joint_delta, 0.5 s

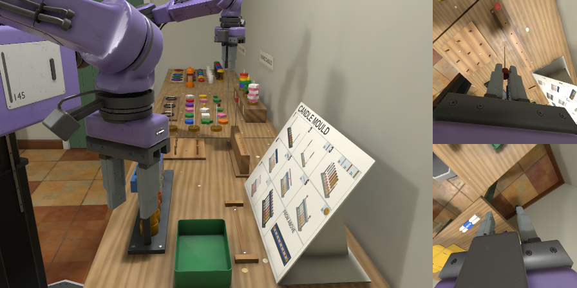R joints 134 28 21 69 118 87 80, 600 -348 255, 0 0 -100, 99 -13 0, 42. L joints 135 64 56 81 -30 -124 -57, 514 453 331, 1 1 -100, 92 -39 1, 13. Torso joints 763. Base. Camera 826 -711 498, -27 90 -35, 95 30 2

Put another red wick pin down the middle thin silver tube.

L593455482667599502693493 B500500500
